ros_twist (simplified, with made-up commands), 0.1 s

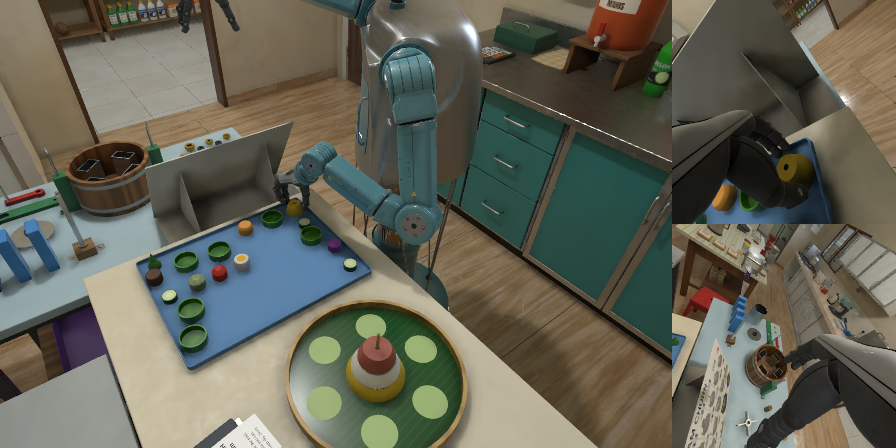R 504 35 479, 0 0 -100, 100 0 0, 96, tips 15 -12 123, 21 106 124, 4 106 125. L 330 141 32, 1 -1 -100, -79 61 -2, 50, tips 15 -14 124, 21 -79 126, 4 -80 125. Base. Camera 240 1146 813, -2 -76 -65, -100 3 0

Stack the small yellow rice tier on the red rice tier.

right_twist: {linear: {x: 0.000, y: 0.000, z: 0.000}, angular: {x: 0.00, y: 0.00, z: 0.00}}
right_gripper: {position: 0.096}
right_thumb: {thumb_x: 0.000, thumb_y: 0.000, thumb_z: 0.000}
right_index: {index_x: 0.000, index_y: 0.000, index_z: 0.000}
right_middle: {middle_x: 0.000, middle_y: 0.000, middle_z: 0.000}
left_twist: {linear: {x: 0.000, y: 0.000, z: 0.000}, angular: {x: 0.00, y: 0.00, z: 0.00}}
left_gripper: {position: 0.050}
left_thumb: {thumb_x: 0.000, thumb_y: 0.000, thumb_z: 0.000}
left_index: {index_x: 0.000, index_y: 0.000, index_z: 0.000}
left_middle: {middle_x: 0.000, middle_y: 0.000, middle_z: 0.000}
cmd_vel: {linear: {x: 0.000, y: 0.000}, angular: {z: 0.00}}
